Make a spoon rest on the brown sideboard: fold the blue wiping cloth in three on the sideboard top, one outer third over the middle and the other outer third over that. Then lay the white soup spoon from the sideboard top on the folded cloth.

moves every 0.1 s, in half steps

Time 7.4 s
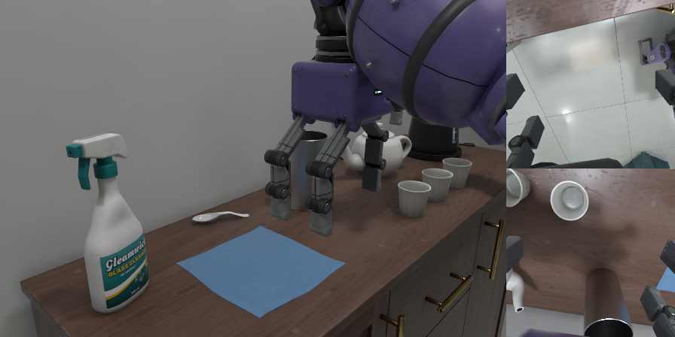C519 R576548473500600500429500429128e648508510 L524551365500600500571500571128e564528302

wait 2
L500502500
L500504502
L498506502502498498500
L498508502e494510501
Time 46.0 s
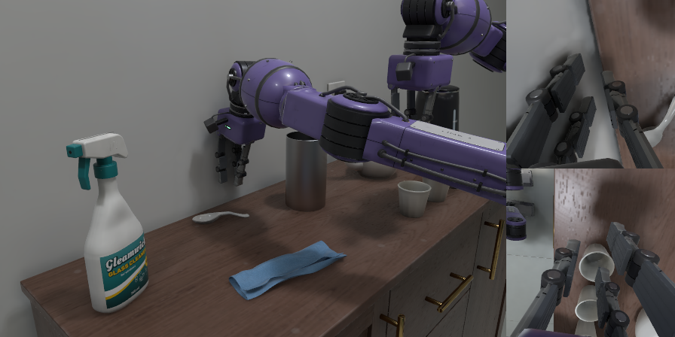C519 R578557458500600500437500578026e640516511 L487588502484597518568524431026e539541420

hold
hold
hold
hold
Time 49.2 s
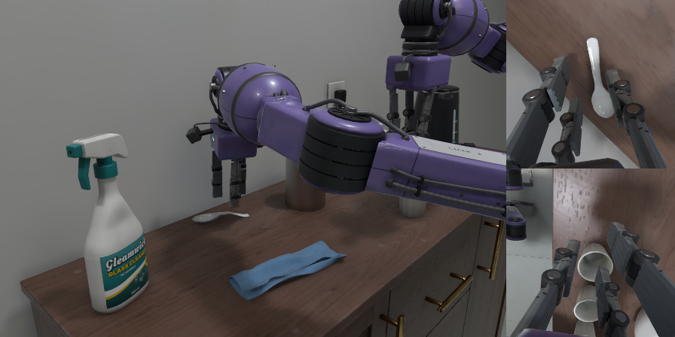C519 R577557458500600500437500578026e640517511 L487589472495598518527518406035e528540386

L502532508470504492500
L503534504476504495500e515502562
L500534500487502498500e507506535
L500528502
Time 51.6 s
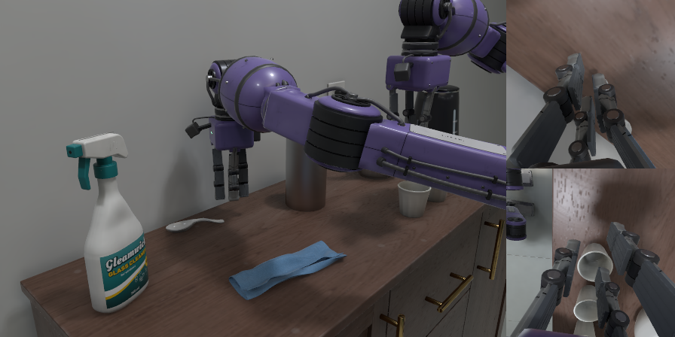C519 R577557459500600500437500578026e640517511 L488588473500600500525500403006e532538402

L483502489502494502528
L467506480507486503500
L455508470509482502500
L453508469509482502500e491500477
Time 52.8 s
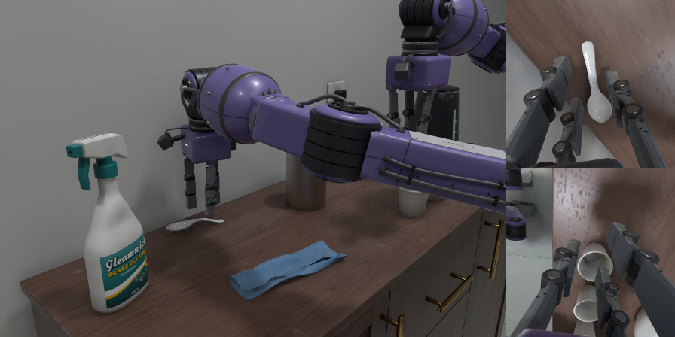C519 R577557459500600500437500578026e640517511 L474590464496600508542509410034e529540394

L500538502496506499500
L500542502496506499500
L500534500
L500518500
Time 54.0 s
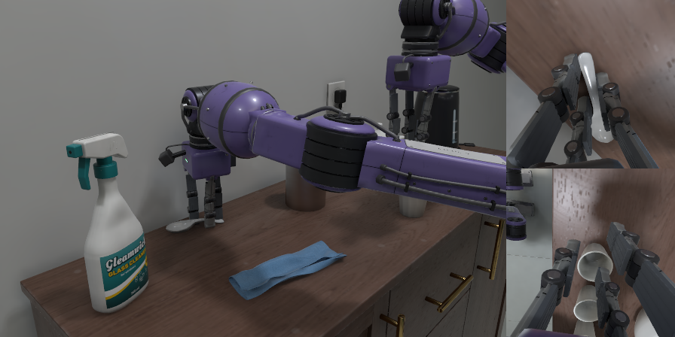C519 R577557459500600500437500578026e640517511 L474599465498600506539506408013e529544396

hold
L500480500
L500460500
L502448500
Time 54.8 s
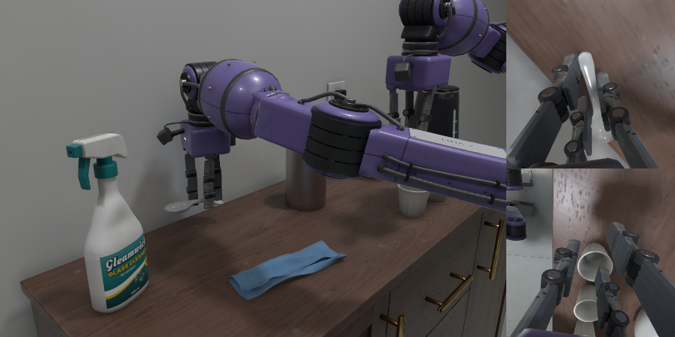C519 R577557459500600500437500578026e640517511 L474588465498600506539506408013e530539398

hold
L503500495
L522498479500496500500e490488453
L543496461500494500500e486484413
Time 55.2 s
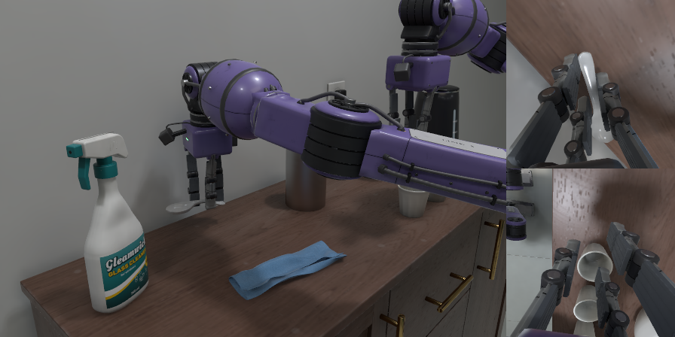C519 R577557459500600500437500578026e640517511 L476588463497600505541506409013e529538393

L562494442502494500500e488488390
L574496432502494498500e495488385
L577496429499492496500
L577494429499492496500
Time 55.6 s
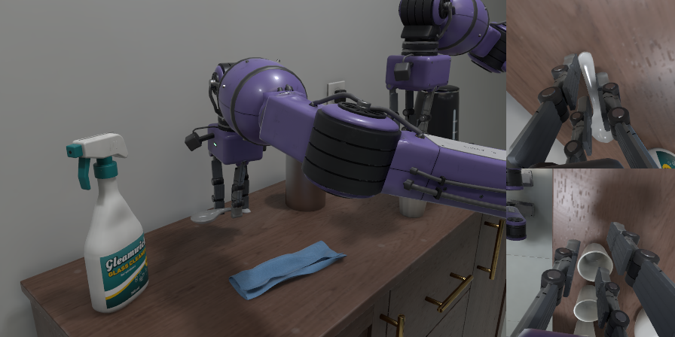C519 R577557459500600500437500578026e640516511 L492587449496600506545507411013e528536369

L578494431499492496500
L577496429499492496500
L577496429500492498500
L576498431500492498500
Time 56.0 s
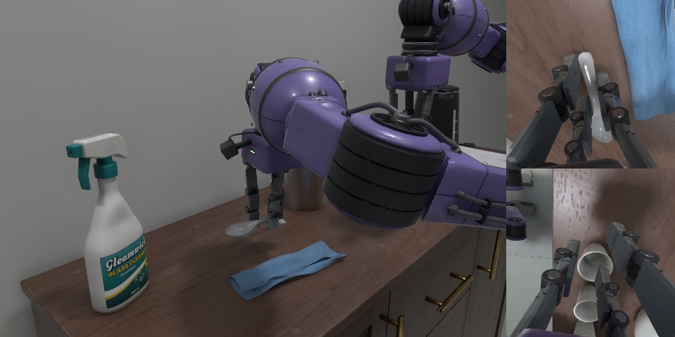C519 R577557459500600500437500578026e640516511 L509586433496600506551507414013e532535348

L567508439500492498500
L555524450497494496500
L531540471
L509550492
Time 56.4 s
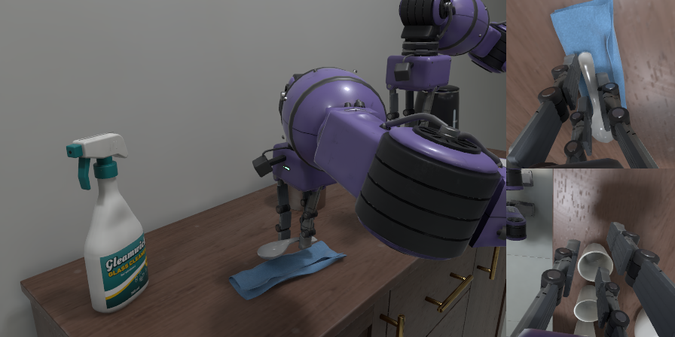C519 R577557459500600500437500578026e640516511 L520591423496600505554506416013e536535337

L500542500
L500528500
L500514500
hold
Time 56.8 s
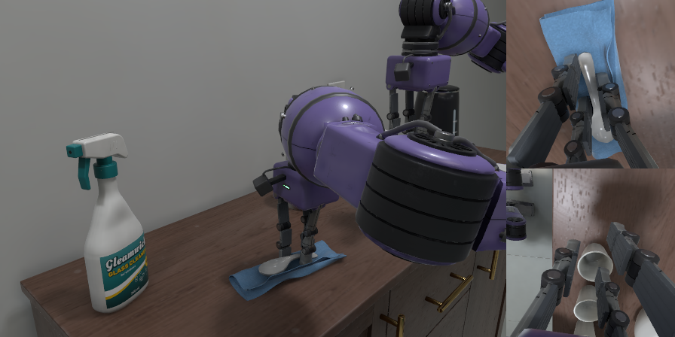C519 R577557459500600500437500578026e640516511 L520598423497600505554506416013e536536337

hold
L500500500
L500500500500500500515
hold
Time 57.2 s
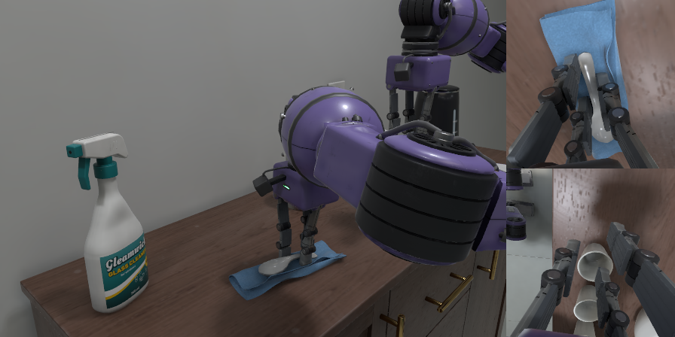C519 R577557459500600500437500578026e640516511 L520598423497600505554506416013e536536337

L500500500
hold
hold
hold
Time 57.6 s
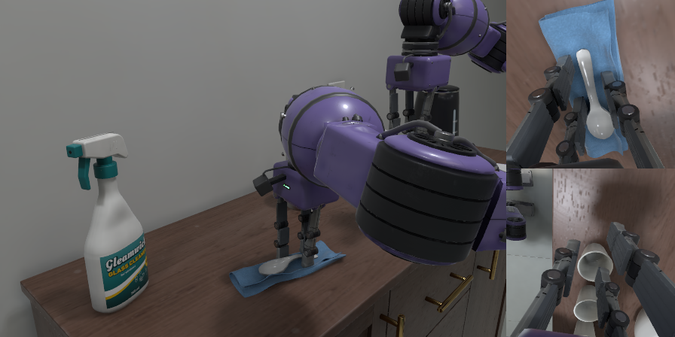C519 R577557459500600500437500578026e640516511 L520598423497600505554506416028e536536337

L500498500
L500474500
L500448498
L502432487
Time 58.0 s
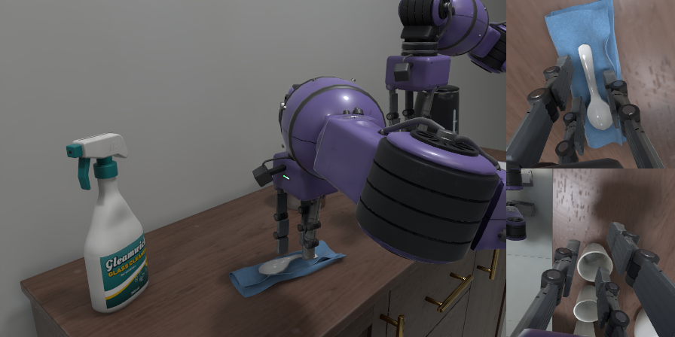C519 R577557459500600500437500578026e640516511 L520592423497600505554506416028e536536336

L503426473
L506428448498500498500
L509434425495500497500
L511438414495500497500
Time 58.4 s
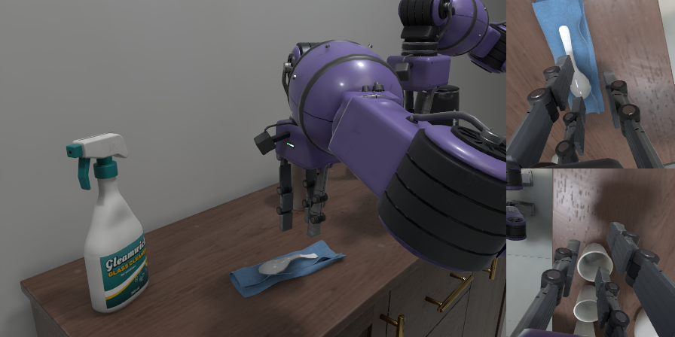C519 R577557459500600500437500578026e640516511 L522576411498600504554505416028e541534329

L511442414495500497500
L508452429495500497500e522506467
L506464448495500497500e512510481
Re502494498 L503482473
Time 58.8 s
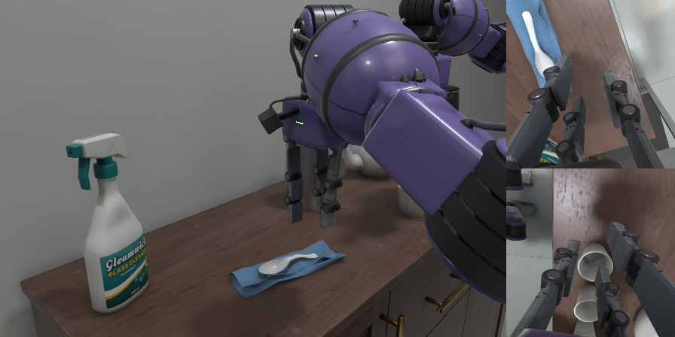C519 R577557459500600500437500578026e640517511 L524565396499600502554502416028e547535320

L500496492
hold
hold
hold
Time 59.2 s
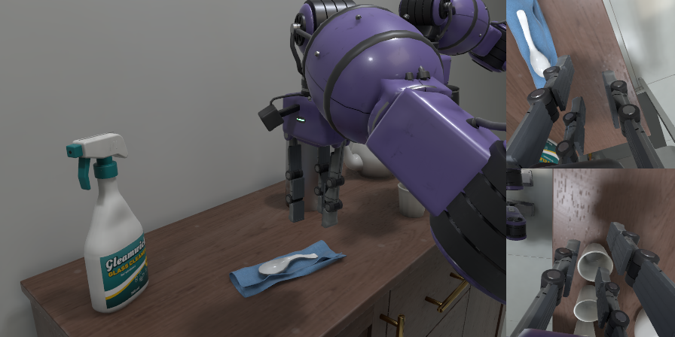C519 R577557459500600500437500578026e641516511 L524564395500600501554501416028e547534320

L500500500
hold
hold
hold
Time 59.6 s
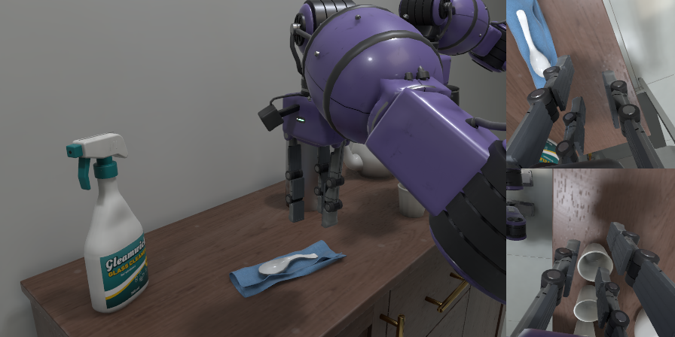C519 R577557459500600500437500578026e641516511 L524564395500600501554501416028e547534320

hold
hold
hold
hold
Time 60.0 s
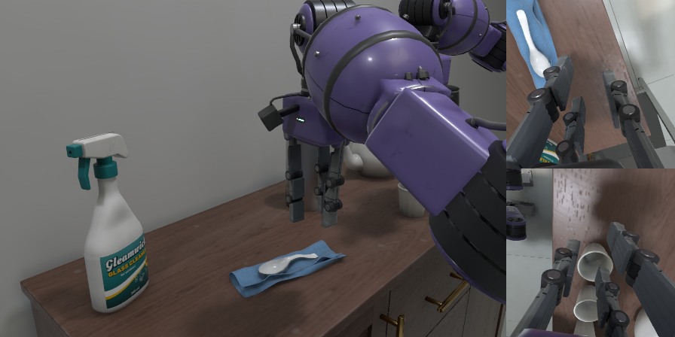C519 R577557459500600500437500578026e641516511 L524564395500600501554501416028e547534320

hold
hold
hold
hold
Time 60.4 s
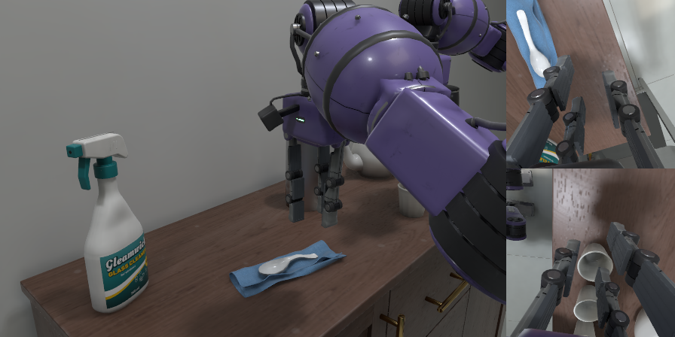C519 R577557459500600500437500578026e641516511 L524564395500600501554501416028e547534320

done
